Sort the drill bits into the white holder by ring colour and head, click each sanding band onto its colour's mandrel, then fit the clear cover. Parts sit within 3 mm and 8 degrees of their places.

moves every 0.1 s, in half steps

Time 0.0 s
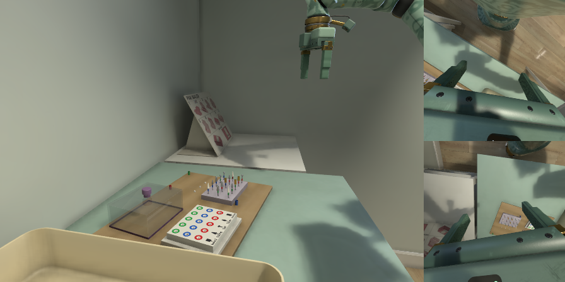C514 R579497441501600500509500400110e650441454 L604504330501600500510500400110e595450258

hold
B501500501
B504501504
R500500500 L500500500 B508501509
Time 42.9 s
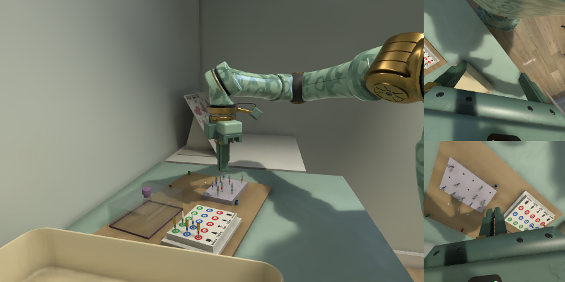C514 R510554401501600501539501408005e569504442 L570504293501600500540500408110e582450222

R473498409
R473498409
R472498407
R472498407
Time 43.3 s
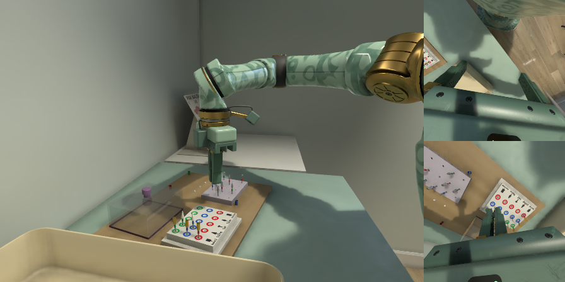C514 R504554380501600501539501408005e552491436 L570504293501600500540500408110e582450222

R471504411
R473514413
R478526432
R486540462
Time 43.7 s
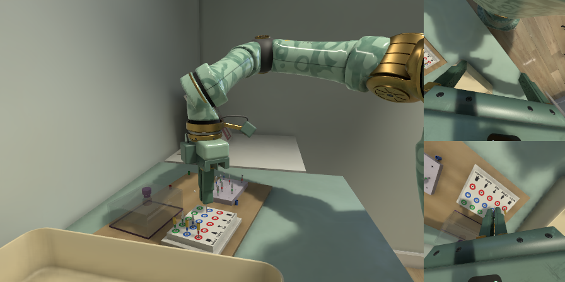C514 R500557365501600501539501408005e537481423 L570504293501600500540500408110e582450222

R494538487
R498526498e491498493
Re497494496
hold
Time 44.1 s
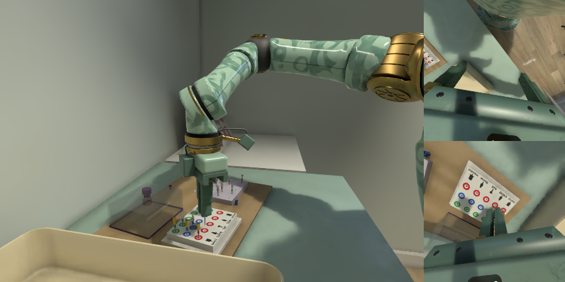C514 R499562363501600500539500408005e534481420 L570504293501600500540500408110e582450222

R500500500
hold
hold
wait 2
R500504500
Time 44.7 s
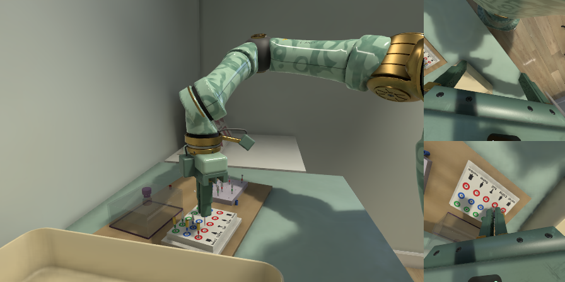C514 R499563363500600500539500408005e534481420 L570504293501600500540500408110e582450222

R500508500
R500510500
R500510500e493496495
R502510500e495492495
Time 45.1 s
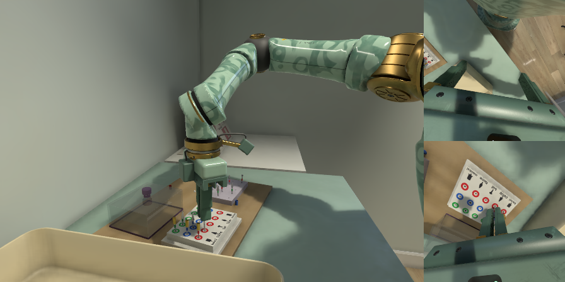C514 R499565363501600500539500408005e533481420 L570504293501600500540500408110e582450222

R502510500e495494495
R502510500e495498497
R500512502e495500495
R500510500
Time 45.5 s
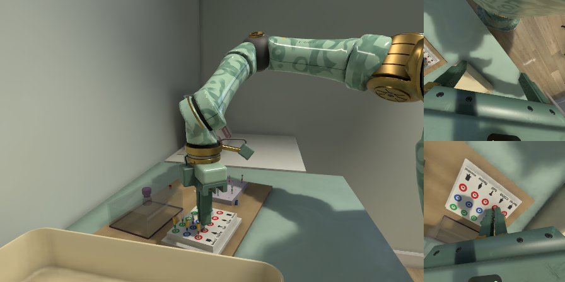C514 R499567363501600500539500408005e533480418 L570504293501600500540500408110e582450222

R502510500
hold
hold
hold
R500500500500500500512
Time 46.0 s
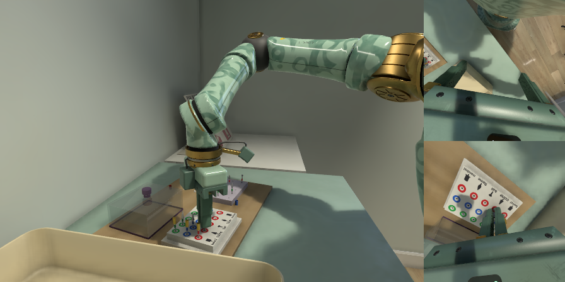C514 R499569363500600500539500408005e532480418 L570504293501600500540500408110e582450222

hold
hold
hold
R502486502
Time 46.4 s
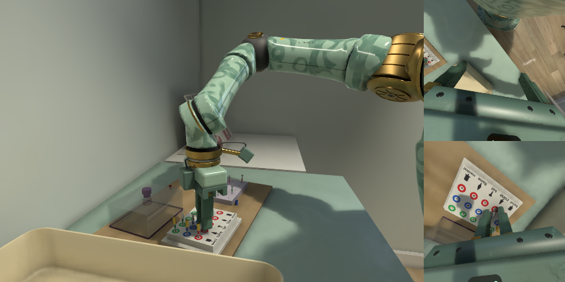C514 R499569363501600500539500408017e532480418 L570504293501600500540500408110e582450222

R502460502
R504446516
R509458545
R513480575
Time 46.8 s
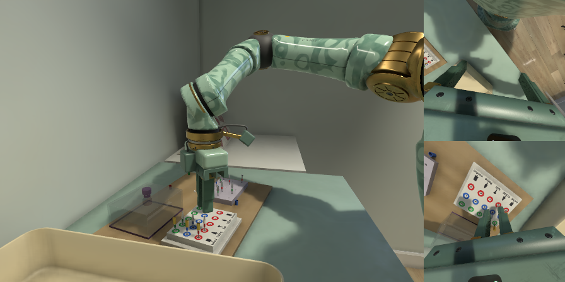C514 R500560367500600500539500408017e537479423 L570504292501600500540500408110e582450222

R515494591
R516500599
R519502600
R519504600
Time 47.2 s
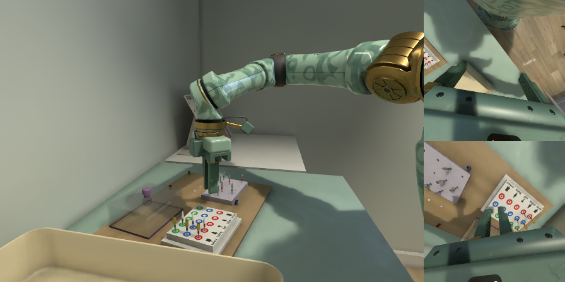C514 R502560384500600499539499408017e554493437 L570504293501600500540500408110e582450222

R519504600e579580529
R517502603
R519502604
R517502603
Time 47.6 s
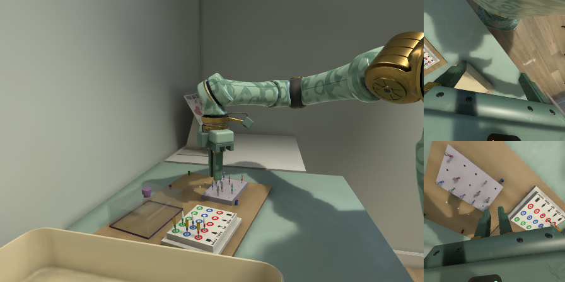C514 R506560407500600499539499408017e570509442 L570504293501600500540500408110e582450222

R517502601
R516504597
R517512587
R513524565
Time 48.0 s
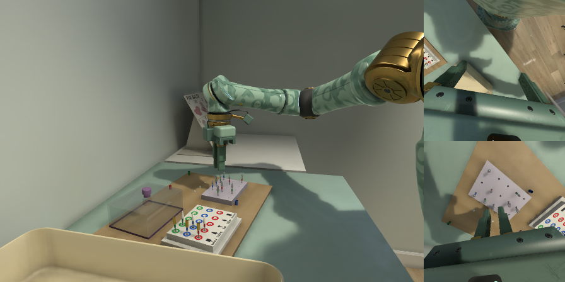C514 R509561426500600499539499408017e579516442 L570504293501600500540500408110e582450222

R507538533
R502542512
R498532502
R500520500
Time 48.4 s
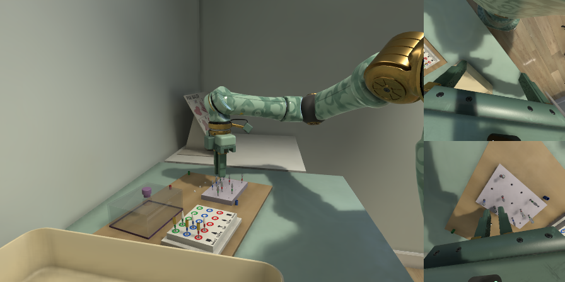C514 R510569430501600500539500408017e581520441 L570504293501600500540500408110e582450222

hold
hold
hold
R500500500500500500483
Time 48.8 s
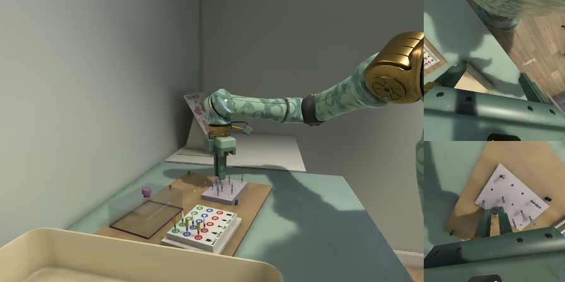C514 R510570430500600500539500408017e581520441 L570504293501600500540500408110e582450222

hold
hold
R502498500
R502488500
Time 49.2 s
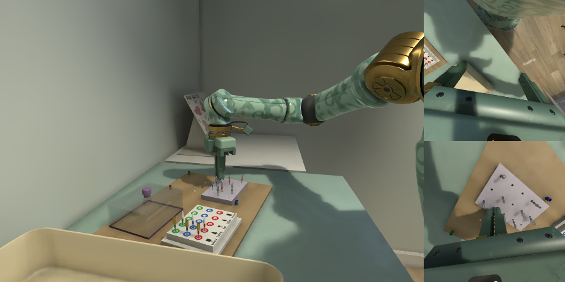C514 R510570430500600500539500408004e581520441 L570504293501600500540500408110e582450222

R502470500
R499448496
R496430488
R487428466
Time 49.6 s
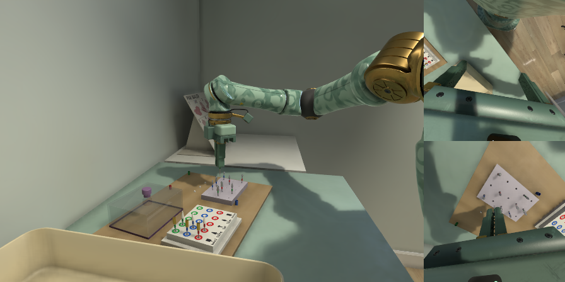C514 R509559429500600500539500408004e580516442 L570504293501600500540500408110e582450222

R476442433
R468462408
R465482398
R462494394
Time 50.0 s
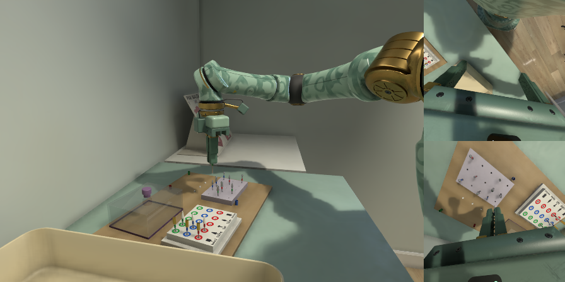C514 R503552410501600501539501408004e569505442 L570504293501600500540500408110e582450222

R461498395
R460500393
R462500392
R465502396
